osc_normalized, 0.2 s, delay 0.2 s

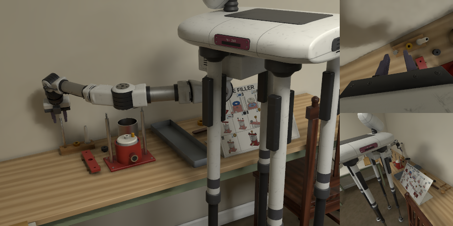R 870 374 177, 34 -20 -92, -51 -86 0, 38. Base. Camera -789 1124 894, 70 -60 -38, -66 -75 -5

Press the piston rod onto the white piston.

[0.017, -0.012, -0.060, 0.000, 0.000, 0.000, 0.31, 0.000, 0.000, 0.000]
